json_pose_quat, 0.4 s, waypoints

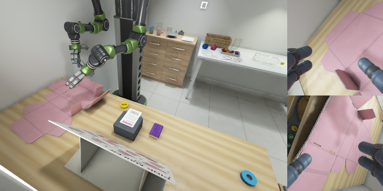R 408 -146 161, 58 40 -71, 58 41 71, 67, tips 0 -43 145, 12 41 146, -12 41 146. L 629 37 172, 82 -30 -49, -57 -55 -61, 66, tips 0 42 146, 12 -41 147, -12 -41 147. Base. Camera 1028 608 619, -72 -26 -64, -39 92 7
{"right": {"position": [0.408, -0.146, 0.161], "rotation": [0.181, 0.428, 0.820, 0.336], "gripper": 0.067, "thumb": [0.000, -0.043, 0.145], "index": [0.012, 0.041, 0.146], "middle": [-0.012, 0.041, 0.146]}, "left": {"position": [0.629, 0.037, 0.172], "rotation": [0.105, -0.729, 0.462, -0.494], "gripper": 0.066, "thumb": [0.000, 0.042, 0.146], "index": [0.012, -0.041, 0.147], "middle": [-0.012, -0.041, 0.147]}, "base": [0.000, 0.000, 0.000]}

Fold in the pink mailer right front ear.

{"right": {"position": [0.420, -0.166, 0.074], "rotation": [0.189, 0.446, 0.807, 0.339]}, "left": {"position": [0.602, 0.026, 0.129], "rotation": [-0.004, -0.903, 0.151, -0.402]}}
